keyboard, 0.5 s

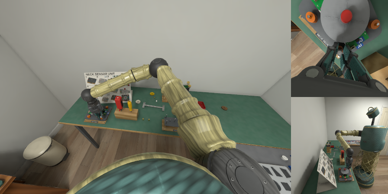R -371 663 467, 0 100 0, 89 0 47, 18. Base. Head -24 44. Camera 726, 0 69 72, 100 0 0

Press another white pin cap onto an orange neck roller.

> d8 r48 w12 e2
